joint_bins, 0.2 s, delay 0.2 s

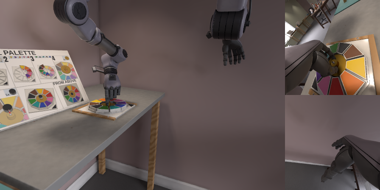R joints 4 -2 105 162 72 -171, 505 -191 241, 0 -17 -99, 98 -22 4, 96, tips 15 -12 123, 26 105 124, 5 106 125, -16 106 122, -40 102 103. L joints -30 9 96 35 -92 -138, 69 266 33, 0 0 -100, 69 73 0, 12, tips 14 -27 124, 22 -62 125, 5 -45 63, -12 -43 56, -28 -40 51. Torso joints 716. Base. Camera -530 -287 286, 83 50 -25, 53 -85 5

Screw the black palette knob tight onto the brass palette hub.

128 128 128 128 128 128 255 128 128 128 128 128 128 128 128 128 128 128 128 128 128 128 121 136 147 140 124 145 85 128 132 128 128 125 128 128 128 131 128 129 131 128 128 130 128 128 128 128
